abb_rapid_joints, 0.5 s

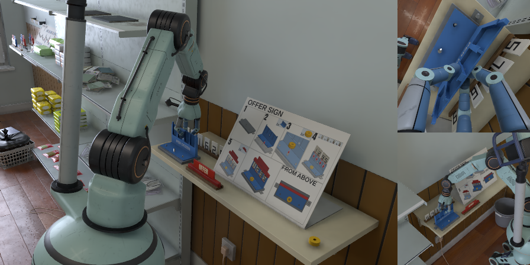R joints -34 29 95 9 41 24, 424 349 940, 1 22 -97, 100 5 2, 4, tips 0 -15 146, 4 6 145, -7 5 143. Torso joints 263. Base. Camera -404 -780 1527, 57 72 -38, 79 -61 3
MoveAbsJ [-34.0,29.5,95.0,8.8,41.3,24.1], vmax, fine, tool0;
g_MoveTo 4.2;
Set_thumb [0.0,-15.0,146.0];
Set_index [3.7,5.7,145.2];
Set_middle [-6.7,5.4,142.8];
Set_torso [263.5];
Set_base [0.0,0.0,0.0];

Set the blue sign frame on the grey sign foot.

MoveAbsJ [-34.0,29.3,95.2,8.7,41.3,24.0], vmax, fine, tool0;
g_MoveTo 13.5;
Set_thumb [0.0,-21.2,146.3];
Set_index [8.4,8.8,145.9];
Set_middle [-11.7,8.3,143.4];
Set_base [-0.1,0.1,0.0];
